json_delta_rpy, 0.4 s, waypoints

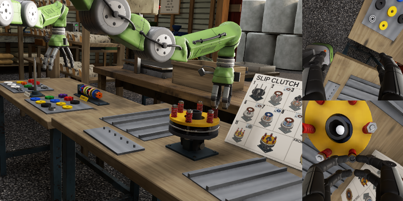R 607 -406 979, 0 0 -100, 98 21 0, 13, tips 19 -15 130, 18 14 130, -18 10 129, -18 -9 129. L 622 416 1036, 1 0 -100, 100 9 1, 126, tips 19 74 147, 18 -74 147, -18 -74 146, -18 74 147. Base. Camera -482 -799 1250, 83 52 -22, 54 -84 6

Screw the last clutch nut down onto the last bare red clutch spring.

{"right": {"position": {"x": -15.7, "y": 3.8, "z": -1.3}, "rotation": {"roll": -0.1, "pitch": -0.3, "yaw": -52.5}, "grip": 0.00, "thumb": {"thumb_x": 0.0, "thumb_y": 2.4, "thumb_z": -1.1}, "index": {"index_x": 2.0, "index_y": -4.0, "index_z": -1.2}, "middle": {"middle_x": 0.0, "middle_y": 0.2, "middle_z": -0.3}, "ring": {"ring_x": 0.0, "ring_y": -0.2, "ring_z": 0.1}}, "left": {"position": {"x": -0.2, "y": 0.0, "z": 0.1}, "thumb": {"thumb_x": -0.2, "thumb_y": -0.7, "thumb_z": 0.8}, "index": {"index_x": 0.0, "index_y": 0.7, "index_z": 0.1}, "middle": {"middle_x": 0.0, "middle_y": -0.1, "middle_z": -0.1}, "ring": {"ring_x": 0.0, "ring_y": 0.6, "ring_z": -0.5}}, "base": {"forward": -0.3, "left": -0.1, "turn_left": 0.0}}
